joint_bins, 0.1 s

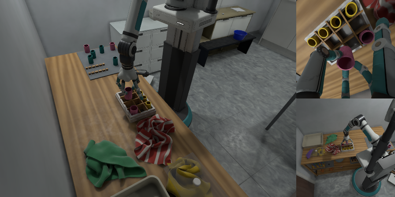R joints -16 55 94 -1 31 33, 594 153 143, 0 -1 -100, 96 -27 0, 37, tips 0 -26 146, 100 -33 140, 16 22 146, -16 22 146, -90 -29 145. Torso joints 867. Base. Camera 1054 738 769, -54 -50 -68, -71 70 5

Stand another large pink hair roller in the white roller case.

126 132 123 128 129 129 36 128 128 128 128 128 128 128 128 128 128 128 128 128 128 128 128 128 128 128
